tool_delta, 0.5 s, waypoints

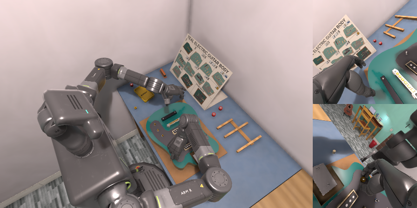R 31 1000 325, 0 100 0, -61 0 -79, 22, tips 15 29 124, 24 65 125, 6 66 125, -10 40 66, -21 39 60. L 26 932 620, 0 100 0, -90 0 -43, 79, tips 16 2 125, 21 -92 126, 4 -92 126, -16 -136 106, -28 -60 108. Base. Camera 1890, -7 84 54, 100 9 0

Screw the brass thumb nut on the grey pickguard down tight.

R499500500500500500491t500504500i500494500m500496500r500500500l500500500 L500500500500500499499t500500500m500500500r500500500l500499500 B500500500
